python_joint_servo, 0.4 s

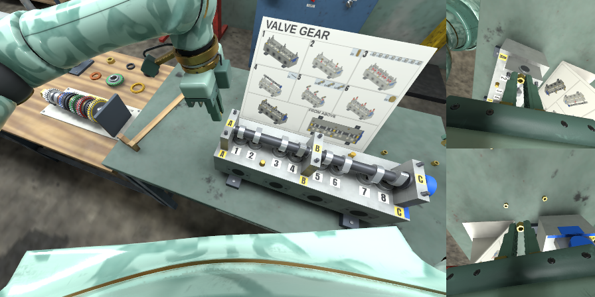R joints 87 102 -83 100 -107 99 68, 333 -552 162, 5 20 -98, -98 21 0, 12. L joints 92 18 -76 107 128 -113 20, 408 -7 213, -5 -20 -98, 97 -26 0, 12. Torso joints 302. Base. Head -3 61. Camera 146 -4 519, 49 -3 -87, -6 -100 0
right.servo_j([1.515, 1.784, -1.453, 1.745, -1.876, 1.735, 1.193])
right.gripper.move(0.012)
left.servo_j([1.603, 0.319, -1.323, 1.866, 2.228, -1.965, 0.350])
left.gripper.move(0.012)
torso.move(0.302)
base.move(0.000, 0.000, 0.000)
head.move(-0.060, 1.063)

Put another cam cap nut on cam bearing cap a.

right.servo_j([1.580, 1.963, -1.370, 2.127, -1.874, 1.816, 1.525])
right.gripper.move(0.000)
left.servo_j([1.574, 0.152, -1.304, 1.596, 2.211, -2.014, 0.111])
left.gripper.move(0.000)
